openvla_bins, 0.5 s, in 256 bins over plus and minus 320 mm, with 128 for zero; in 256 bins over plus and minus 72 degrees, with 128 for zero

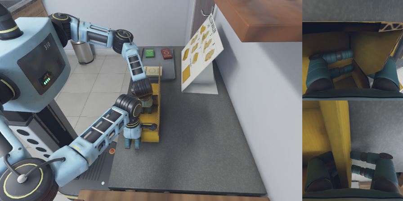R -65 169 701, 4 68 73, -9 73 -68, 5, tips 19 -20 121, 19 1 103, -19 2 104, -19 -17 125. L -19 21 863, 7 33 94, 5 -94 32, 0, tips 19 8 110, 19 -6 105, -19 -4 104, -19 10 109. Base. Camera 1494, -4 -69 -72

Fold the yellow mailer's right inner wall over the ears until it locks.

128 124 126 128 128 128 22 128 127 129 128 132 130 128 132 131 128 123 131 128 128 128 128 128 128 0 128 128 128 128 128 128 128 128 128 128 128 128 128 128 128
